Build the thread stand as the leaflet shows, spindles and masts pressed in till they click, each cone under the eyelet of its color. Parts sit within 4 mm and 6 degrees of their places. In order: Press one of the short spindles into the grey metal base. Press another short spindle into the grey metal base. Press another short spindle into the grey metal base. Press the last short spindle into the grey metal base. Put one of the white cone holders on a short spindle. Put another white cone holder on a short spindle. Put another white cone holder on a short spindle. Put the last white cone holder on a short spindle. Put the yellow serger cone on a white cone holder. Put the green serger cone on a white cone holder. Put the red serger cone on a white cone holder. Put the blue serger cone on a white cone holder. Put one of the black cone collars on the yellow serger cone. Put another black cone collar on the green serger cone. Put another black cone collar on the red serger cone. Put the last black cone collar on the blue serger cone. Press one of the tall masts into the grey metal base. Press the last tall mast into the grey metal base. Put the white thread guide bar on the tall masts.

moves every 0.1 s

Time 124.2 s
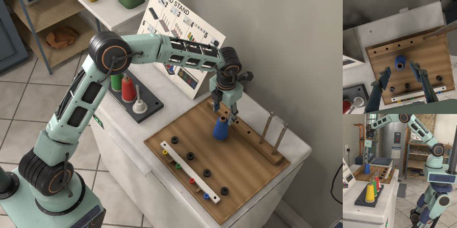C554 R546764439507600506563500422064e463661413

hold
hold
hold
hold
R500506500e500504505
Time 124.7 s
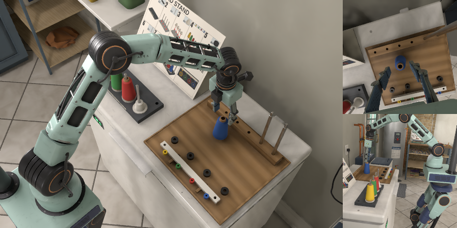C554 R546764439507600506563500422064e463661413

R500512500
R500518500
R499520500500500500490
R500518499
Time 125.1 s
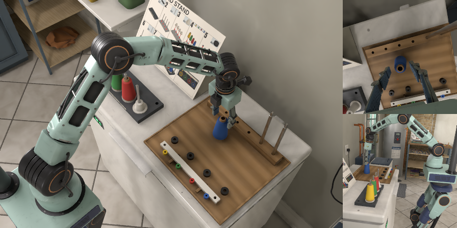C554 R546771439507600506563500422061e464664415

R500511500500501500471
R500505500
R500502500
hold
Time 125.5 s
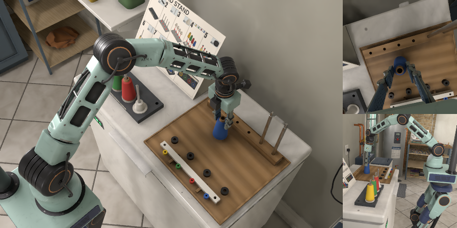C554 R546774439507600506562500422041e465666416

hold
R500492500500499500490
R498481501
R493467503500500500500
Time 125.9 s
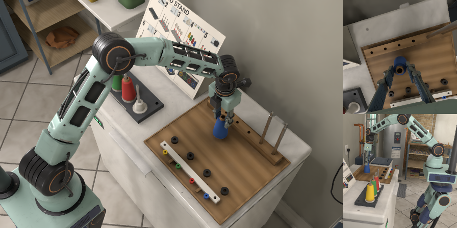C554 R546771439507600506563500422040e464664415

R485459506
R474461509
R464468513
R458474516
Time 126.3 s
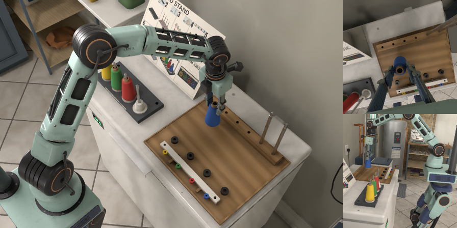C554 R537756442507600506563500422040e453654412

R456477517e465482496
R456479517
R455479516
R456479516
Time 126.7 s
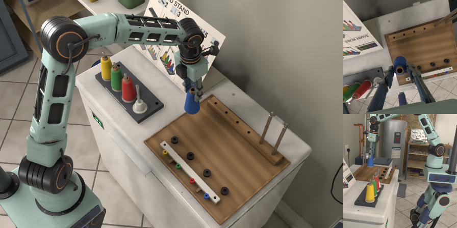C554 R518746449508600506563500422040e437645408

R456480516
R456480517
R456479516
R455478516
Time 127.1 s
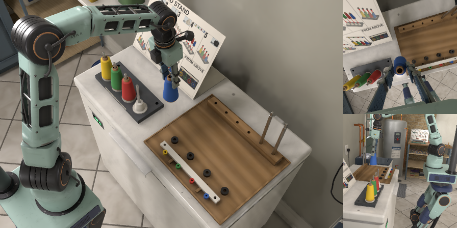C554 R497736457507600505563500422040e426639401

R455479516
R456480517500500500500
R458482516
R463489514
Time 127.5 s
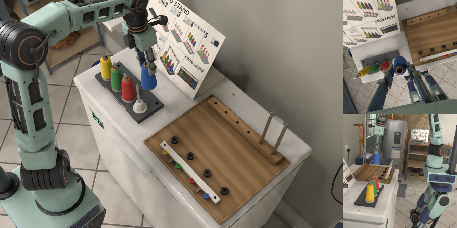C554 R477728464508600505563499422040e420636393

R470498512
R481509508
R491515504
R497513501
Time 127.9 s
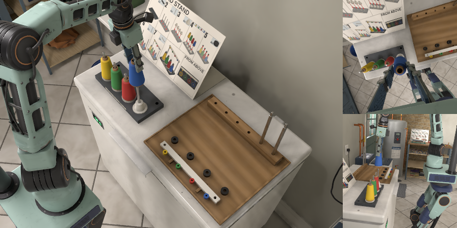C554 R468730468508600505563499422040e418636393

R500507500
R500503499e497501503
hold
hold
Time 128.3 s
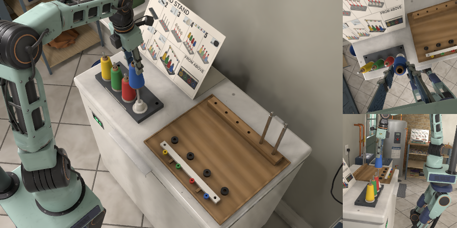C554 R468732468507600505563499422040e417636394

hold
R500501500
R499504500
R500510500
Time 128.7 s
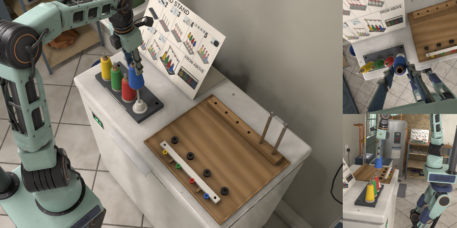C554 R468734468508600505563499422040e417636395

R500516500
R500524500
R500532500
R500535501
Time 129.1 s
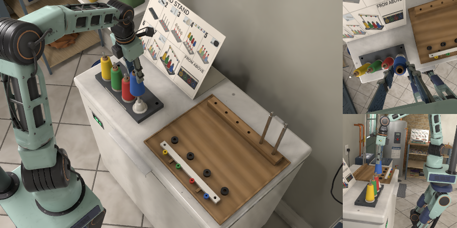C554 R468746468507600505563499422040e417638399

R500535500
R500535500
R500535500
R500533500
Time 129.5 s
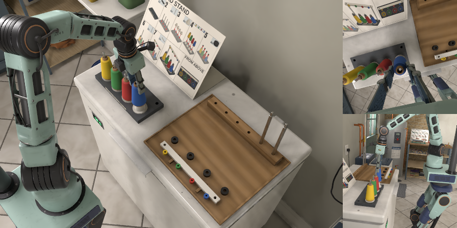C554 R468761468507600505563499422040e418642407

R500529500
R500521499
R500513500
R500505500
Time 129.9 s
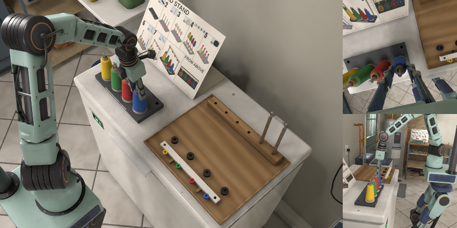C554 R468769468508600506563500422040e419645412

hold
hold
R499501499499500500517
R499500499
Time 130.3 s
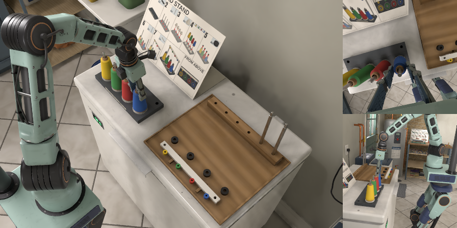C554 R468769468508600505563499422046e419645412

hold
R500497500
R500490500
R500479500e495494490
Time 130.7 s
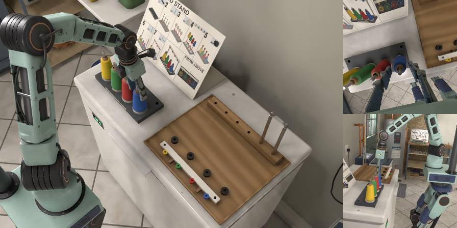C554 R468767468508600505563499422057e418644411

R502466499e495490483
R504458496e498487477
R510463490e502488478
R516476483e505492483
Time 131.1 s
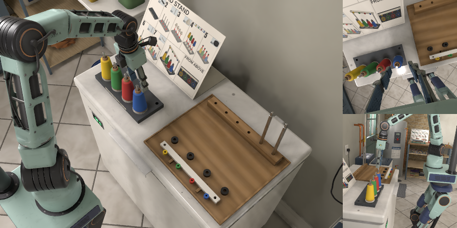C554 R471750465508600505563499422057e418639402

R524495476499500502500e509497492
R530512470498500502500
R532524468498501502500
R530529469498501502492
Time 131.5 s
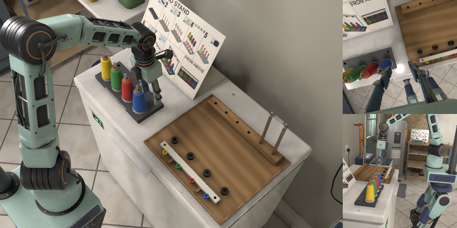C554 R483756452504600503562500422057e423639401

R529532469498500503500
R530533469498500502500
R529533470498500501500
R527534472498500501500
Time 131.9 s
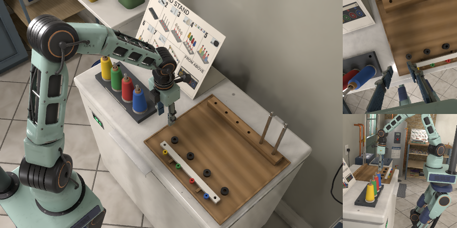C554 R496771439501600500562500422049e434644407

R523537477499500501500
R518539482
R510533489
R504526495
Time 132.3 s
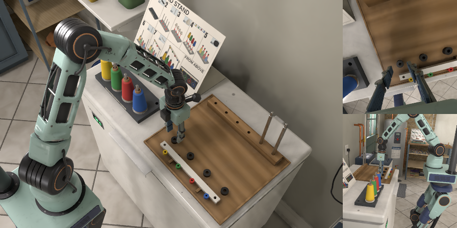C554 R502786432500600500562500422049e445651413

R500514499e504508508
R500507500
hold
R500501500
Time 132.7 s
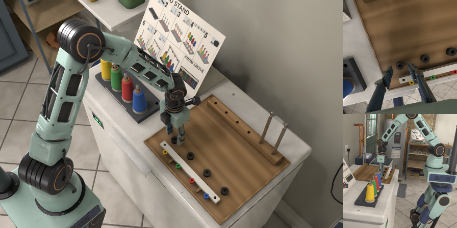C554 R502789432500600500562500422049e447654415

hold
hold
hold
R501506500
R501512500
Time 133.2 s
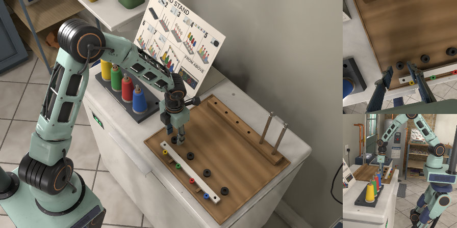C554 R502789432500600500562500422049e447654416

R500513500
R499510500500500500468
R500506500
hold
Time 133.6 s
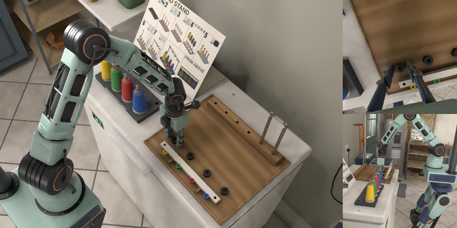C554 R502795432500600500562500422039e449656417

R501501499
hold
hold
R500491500500500500490
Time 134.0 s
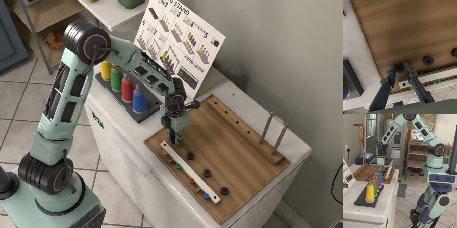C554 R503795432500600500562500422027e449656417

R500479501
R499467509
R497462519
R494466532
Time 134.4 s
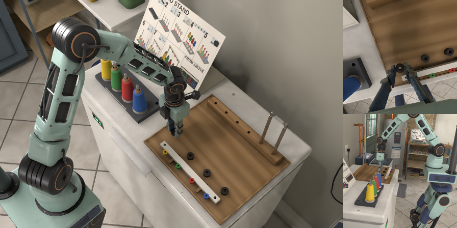C554 R502782436500600500562500422027e443651414

R492473543
R489479549
R486482550
R483484548e485508515
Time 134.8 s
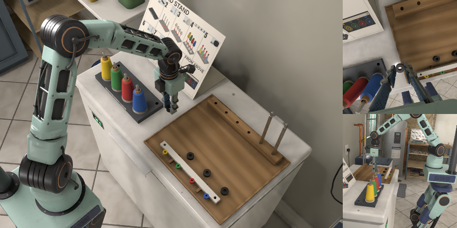C554 R498772456500600499562499422027e436652418

R480485547
R477485546
R474484544
R470483543
